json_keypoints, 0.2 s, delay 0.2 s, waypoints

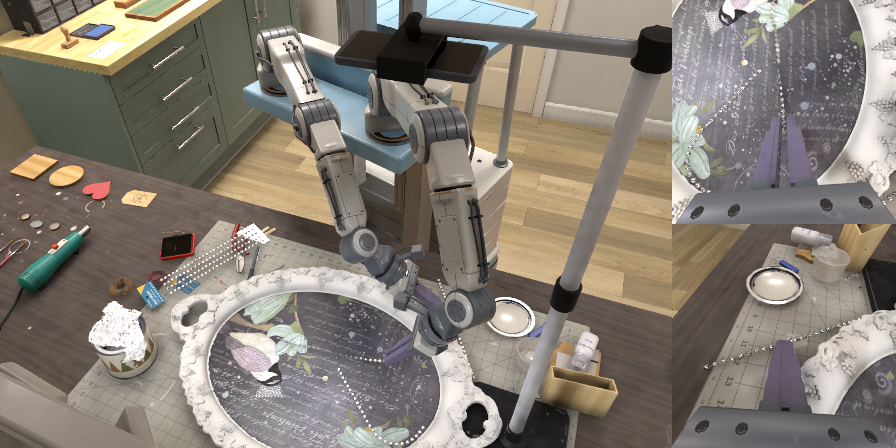R 491 491 16, -32 71 -63, 91 42 1, 0. L 672 484 43, 21 -49 -85, -92 -39 0, 7. Camera 1161 837 972, -52 -51 -68, -66 75 -5
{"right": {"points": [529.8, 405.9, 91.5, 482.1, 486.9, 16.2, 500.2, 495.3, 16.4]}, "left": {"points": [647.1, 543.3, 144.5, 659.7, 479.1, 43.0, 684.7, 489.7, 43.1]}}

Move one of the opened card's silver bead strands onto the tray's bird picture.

{"right": {"points": [527.7, 404.3, 83.7, 479.9, 483.7, 6.7, 498.4, 492.2, 6.8]}, "left": {"points": [635.3, 570.3, 119.5, 655.6, 499.5, 24.2, 673.9, 507.6, 24.2]}}
